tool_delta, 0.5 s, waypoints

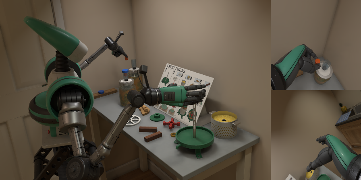R 169 408 1032, 60 15 79, 80 -7 -59, 96, tips 15 -12 123, 21 106 124, 4 106 125, -13 107 122, -28 104 102. L -116 533 2057, 59 76 27, 41 1 -91, 7, tips 15 -31 124, 16 -62 125, 7 -45 62, -10 -42 56, -22 -41 51. Base. Camera 820, -3 36 93, 100 8 0

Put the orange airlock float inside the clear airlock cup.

R500500499 L520504502498501502493t501490497i501509497m500500500r500500500l501501500 B500500500
